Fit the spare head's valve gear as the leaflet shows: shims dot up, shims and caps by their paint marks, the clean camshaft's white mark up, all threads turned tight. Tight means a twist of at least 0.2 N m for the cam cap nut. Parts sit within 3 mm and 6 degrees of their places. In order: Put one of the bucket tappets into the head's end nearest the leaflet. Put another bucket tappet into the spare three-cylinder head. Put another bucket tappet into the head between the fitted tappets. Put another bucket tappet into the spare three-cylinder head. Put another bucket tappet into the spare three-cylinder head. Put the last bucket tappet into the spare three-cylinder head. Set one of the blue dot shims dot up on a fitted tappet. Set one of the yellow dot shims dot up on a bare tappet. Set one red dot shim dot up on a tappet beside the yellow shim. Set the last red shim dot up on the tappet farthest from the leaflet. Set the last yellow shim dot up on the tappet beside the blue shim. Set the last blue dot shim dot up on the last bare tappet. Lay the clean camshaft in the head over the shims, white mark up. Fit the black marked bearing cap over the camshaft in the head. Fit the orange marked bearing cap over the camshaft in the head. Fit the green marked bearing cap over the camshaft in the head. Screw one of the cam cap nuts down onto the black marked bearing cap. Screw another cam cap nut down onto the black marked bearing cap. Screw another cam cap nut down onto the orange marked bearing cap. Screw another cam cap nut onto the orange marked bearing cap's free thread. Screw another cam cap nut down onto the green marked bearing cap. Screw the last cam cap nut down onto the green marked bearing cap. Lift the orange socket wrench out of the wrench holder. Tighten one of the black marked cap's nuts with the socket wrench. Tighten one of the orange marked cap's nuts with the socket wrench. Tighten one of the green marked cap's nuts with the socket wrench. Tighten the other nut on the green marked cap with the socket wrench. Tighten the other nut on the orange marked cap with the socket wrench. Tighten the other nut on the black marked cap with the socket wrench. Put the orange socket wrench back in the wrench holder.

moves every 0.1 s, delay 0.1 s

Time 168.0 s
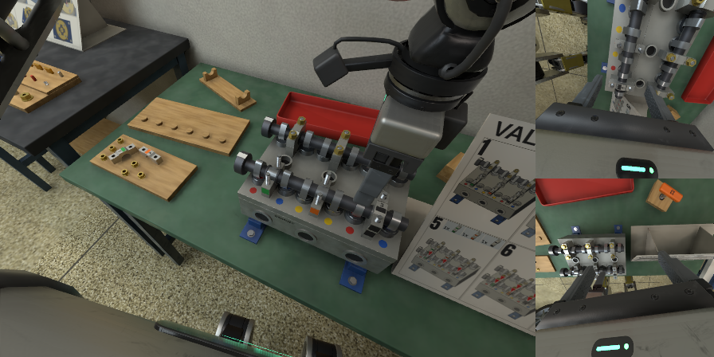C554 R568532326500600500597500475110e601491263 L529566301499600501546500589074e460500317 E514553

L450505525500501500500
L450510525500501501500
L451512525500502501500
L452512524
L451513524500501500460e452511491
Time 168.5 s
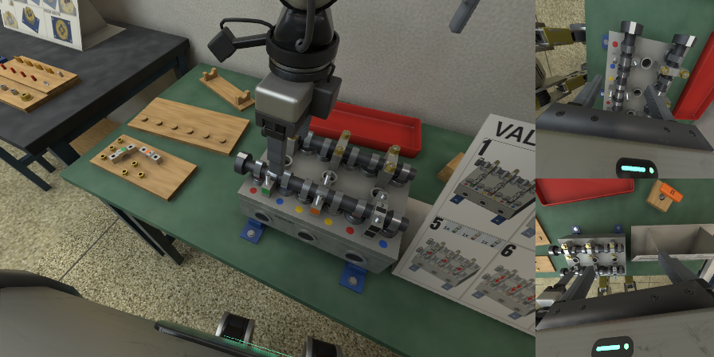C554 R567532326500600500597500475110e601491263 L503569315500600501549499587074e432503318 E514553

L451513524500501500460e454510487
L451512525500502500460
L451512525500502501483
L451513525
L451512524500501500500
